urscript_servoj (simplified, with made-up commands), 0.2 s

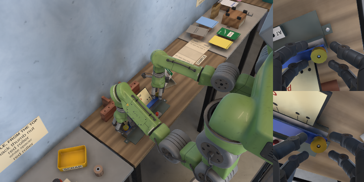R joints -9 -8 94 7 38 -115 112, 531 -129 72, 0 0 -100, 42 -91 0, 35, tips 18 -25 146, 18 26 146, -18 25 147, -18 -26 146. L joints -7 -4 64 49 53 -139 -51, 531 141 71, 0 0 -100, 36 93 0, 35, tips 19 26 147, 18 -25 147, -18 -26 147, -18 26 147. Torso joints 747. Base. Camera 20 602 1078, 46 -50 -74, -77 -64 -5
right: servoj([-0.1535, -0.1362, 1.6442, 0.1263, 0.6588, -1.9998, 1.9533])
right: rq_move(184)
right: set_thumb([0.018, -0.025, 0.146])
right: set_index([0.018, 0.026, 0.146])
right: set_middle([-0.018, 0.025, 0.147])
right: set_ring([-0.018, -0.026, 0.146])
left: servoj([-0.1259, -0.0734, 1.1166, 0.8485, 0.9267, -2.4233, -0.8905])
left: rq_move(184)
left: set_thumb([0.019, 0.026, 0.147])
left: set_index([0.018, -0.025, 0.147])
left: set_middle([-0.018, -0.026, 0.147])
left: set_ring([-0.018, 0.026, 0.147])
set_torso([0.747])
set_base([0.000, 0.000, 0.0000])

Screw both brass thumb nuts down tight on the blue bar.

right: servoj([-0.1528, -0.1391, 1.6268, 0.1611, 0.6710, -2.0222, 1.7341])
right: set_thumb([0.018, -0.025, 0.147])
right: set_index([0.018, 0.026, 0.147])
right: set_ring([-0.018, -0.025, 0.146])
left: servoj([-0.1248, -0.0903, 1.1788, 0.7826, 0.9012, -2.3871, -0.4287])
left: rq_move(185)
left: set_index([0.018, -0.026, 0.147])
left: set_middle([-0.018, -0.026, 0.146])
left: set_ring([-0.018, 0.025, 0.147])
set_torso([0.745])
set_base([0.000, 0.000, 0.0001])
